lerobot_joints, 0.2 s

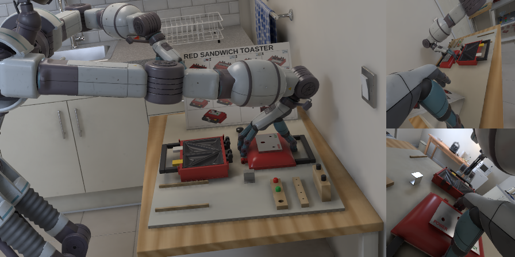R joints 107 0 -93 21 107 -114 -157, 835 -51 22, -3 7 -100, -100 0 3, 119, tips 22 -26 145, 30 138 149, 5 139 151. L joints 109 88 -83 135 84 -52 7, 523 294 179, 0 0 -100, -74 67 0, 115, tips 22 10 153, 30 -125 155, 6 -126 155. Torso joints 435. Base. Camera 703 -1709 754, -6 93 -35, 99 2 -11
{"right_j1.pos": 106.8, "right_j2.pos": -0.2, "right_j3.pos": -92.5, "right_j4.pos": 21.2, "right_j5.pos": 106.6, "right_j6.pos": -113.8, "right_j7.pos": -157.3, "right_grip.pos": 100, "right_thumb_x.pos": 21.6, "right_thumb_y.pos": -26.1, "right_thumb_z.pos": 144.8, "right_index_x.pos": 29.6, "right_index_y.pos": 138.3, "right_index_z.pos": 148.6, "right_middle_x.pos": 5.3, "right_middle_y.pos": 139.2, "right_middle_z.pos": 151.0, "left_j1.pos": 108.7, "left_j2.pos": 87.8, "left_j3.pos": -83.3, "left_j4.pos": 135.4, "left_j5.pos": 83.8, "left_j6.pos": -52.0, "left_j7.pos": 7.0, "left_grip.pos": 97, "left_thumb_x.pos": 21.6, "left_thumb_y.pos": 10.1, "left_thumb_z.pos": 153.0, "left_index_x.pos": 29.9, "left_index_y.pos": -125.1, "left_index_z.pos": 155.1, "left_middle_x.pos": 5.6, "left_middle_y.pos": -125.5, "left_middle_z.pos": 154.9, "t1.pos": 434.9, "forward.pos": 0.0, "left.pos": 0.0, "turn_left.pos": 0.0}

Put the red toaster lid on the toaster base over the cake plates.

{"right_j1.pos": 106.7, "right_j2.pos": -0.3, "right_j3.pos": -92.7, "right_j4.pos": 21.2, "right_j5.pos": 106.4, "right_j6.pos": -113.1, "right_j7.pos": -157.3, "right_grip.pos": 100, "right_thumb_x.pos": 21.6, "right_thumb_y.pos": -26.1, "right_thumb_z.pos": 144.8, "right_index_x.pos": 29.6, "right_index_y.pos": 138.3, "right_index_z.pos": 148.6, "right_middle_x.pos": 5.4, "right_middle_y.pos": 131.2, "right_middle_z.pos": 154.0, "left_j1.pos": 108.7, "left_j2.pos": 87.7, "left_j3.pos": -83.3, "left_j4.pos": 135.3, "left_j5.pos": 83.9, "left_j6.pos": -52.0, "left_j7.pos": 7.0, "left_grip.pos": 97, "left_thumb_x.pos": 21.6, "left_thumb_y.pos": 10.2, "left_thumb_z.pos": 153.3, "left_index_x.pos": 29.9, "left_index_y.pos": -125.1, "left_index_z.pos": 155.3, "left_middle_x.pos": 5.6, "left_middle_y.pos": -125.7, "left_middle_z.pos": 154.9, "t1.pos": 434.7, "forward.pos": -0.1, "left.pos": -0.1, "turn_left.pos": 0.0}
